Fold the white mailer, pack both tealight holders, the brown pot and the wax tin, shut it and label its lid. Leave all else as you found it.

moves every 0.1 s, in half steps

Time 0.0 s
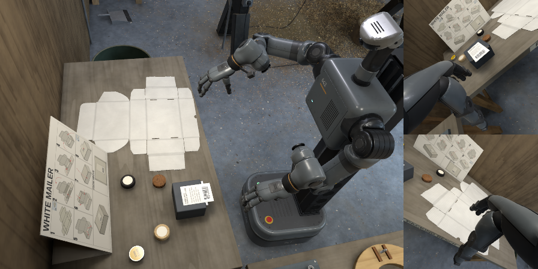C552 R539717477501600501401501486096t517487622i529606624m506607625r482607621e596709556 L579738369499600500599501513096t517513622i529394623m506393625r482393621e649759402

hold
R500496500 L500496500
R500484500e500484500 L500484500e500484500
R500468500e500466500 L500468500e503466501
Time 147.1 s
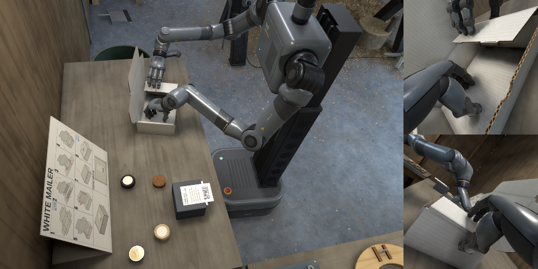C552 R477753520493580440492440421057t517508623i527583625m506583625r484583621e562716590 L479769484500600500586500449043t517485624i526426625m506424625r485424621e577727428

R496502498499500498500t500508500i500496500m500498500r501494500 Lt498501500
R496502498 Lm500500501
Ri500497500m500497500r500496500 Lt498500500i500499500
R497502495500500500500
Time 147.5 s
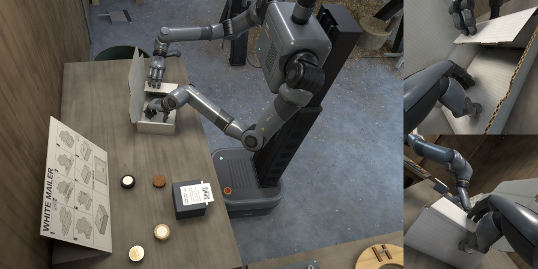C552 R477753520494580440492439421054t517509624i526579625m506581625r485576621e562716590 L479769484500600500586500449043t517485624i526426625m506424625r485424621e577727428

R496506498503500501500 Lt498499500m500501501
R496512498506500499500t500508500 Li500499500
R496516498510498501500e492492507 Lt498498500
R495518499510496505500t500505500 Lt498497500i500499500
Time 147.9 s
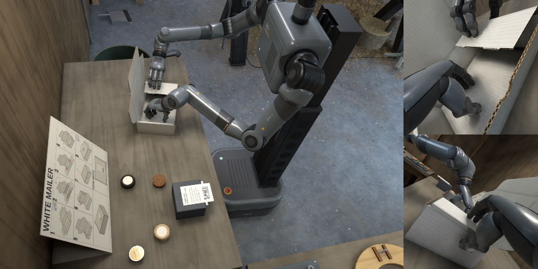C552 R477755521493583444493444417049t517513624i526579625m506580625r485576621e561715591 L479769484500600500586500449043t517484624i526426625m506423625r485424621e577727428

R493520500512492512500m500499499 Lm500502500
R492520498513490513500t500506499i500495499m500496499 Lt498497500i500499500
R495514499509494511500i500495500r500497500 Lt498496500m500503500
R495508499i500495500m500497500r500496500 Li500499500
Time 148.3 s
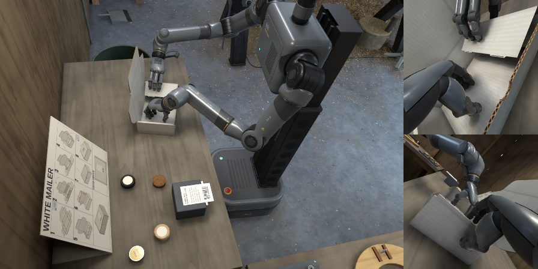C552 R476757521489586450502450414044t518516623i526577624m506576624r485574621e559714591 L479769484500600500586500449043t517484624i526425625m506423625r485424621e577727428

Rt499504500 Lt498496500m500504501
Rt499505500i500495499m500498500r500497500 Lt498496500m500505501
Lt498495499
R496508498505500504500 Lm500505500
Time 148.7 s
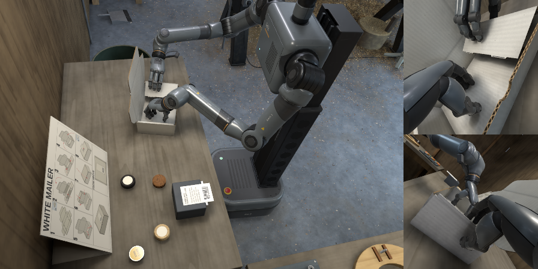C552 R476757521489586450502450413041t518517623i526575624m506574624r485571621e559714591 L479769484500600500586500449042t516483624i526425625m506423625r485424621e577727428

R496514498510502513500i500498500 Lm500505500
R497518499513502518500i500498500 Lm500505500
R496518500514504520500 Lt500495500
R496520500515504521500t499504500i500496500m500498500r500498500 Lm500506500
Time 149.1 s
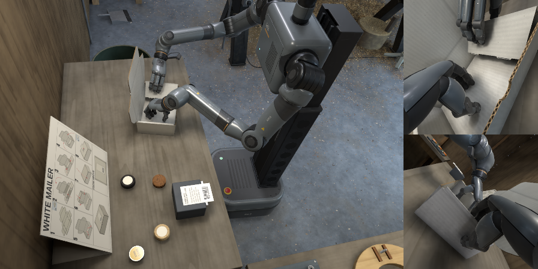C552 R476760521479588458506458409038t517520623i526574624m506574624r485571621e562714593 L479769484500600500586500449042t516482623i526425625m506424625r485424621e577727428

R497520502515504521500m500497500 Lt500495500
R497516502510504517500t500503500i500495500r500497500 Li500501501
Rt500505499i500495499m500497500r500497500
R496506500t500506499i500495499m500497500 Lt501495499m500501500
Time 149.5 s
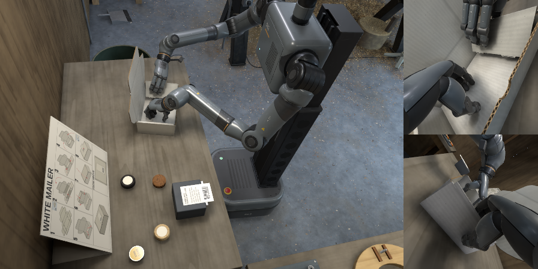C552 R476762522467588465509466406031t516523623i526570624m506571624r486567621e566715594 L480769484500600500586500449038t516481624i526424625m506429625r485424621e577727428

Rt500507499i500494499m500497500r500498500 Li500502500m500498500
Rt501508499m500497500 Lt501496500m500496500
Rt501509498i500493499r500498500 Lm500496500
Rt501510498i500493499m500497499r500498500 Lt501498500i500502500
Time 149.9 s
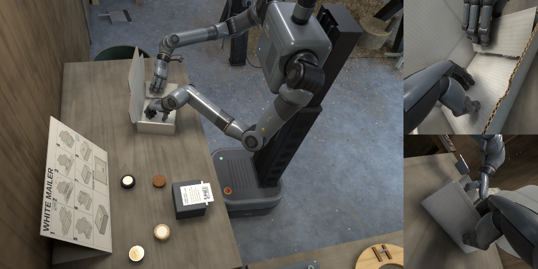C552 R476762522467588465509466406026t516525623i525568624m506567624r486565621e566715594 L480769484500600501586500449037t516479623i526424625m506426624r485424621e577727428

R496506500504500502500t501511498i500492499r500498500 Lt501499500m500497500
R496510500507502508500t501511498i499492499m500497500r500498500
R496512500509504511500t501512497i499491498m500497500 Lt501500500
R496514500508504509500t501513497i499489498m500496500r500498500
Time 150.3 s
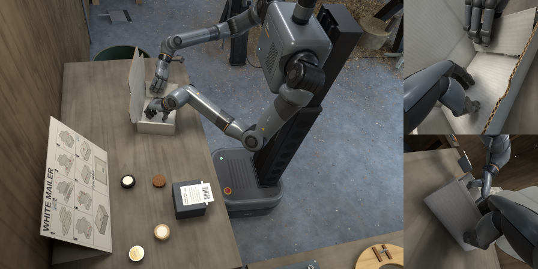C552 R476763522462587470509471405021t516529622i525567624m506565624r486563621e567715595 L480769484500600501586500449038t516479623i526424625m506424624r485424621e577727428

R494514501506502506500t501514497i499488497m500496499r500498500 Lt502501500i500503500
Rt502514497i499488497m500496499
R493516500t502515496i499488497m500495499r500498500 Lt502502501
R493520500502500499500t502516495i499487496m500494498r500498500 Li500503500m500500501
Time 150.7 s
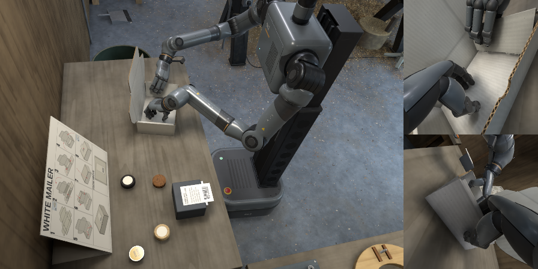C552 R476764523460587471509472404016t516531622i525564624m506563624r486561621e568715595 L480769484500600501586500449039t516479623i526424625m506424624r485424621e577727428

R495526499t503517495i499487496r500498500 Lt502502501
R493530497t503517495i499487496m500495498r500496499 Lt502503501i500504500
R493530497t504518494i499489497m500496499 Lt502504501m500501500
hold
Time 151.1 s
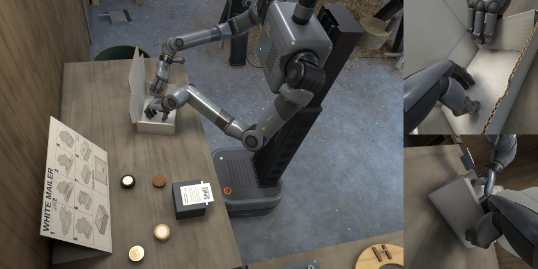C552 R475765523459587472509473404009t514535621i525561623m506561623r486560621e568715595 L480769484500600500586500449038t516479624i526424625m506424625r485424621e577727428

Rt505518494i499490497 Lt502505501
R493524492 Li500504500
Rt505519493i499489496m500496498r500496499
R495526491 Lt503506500
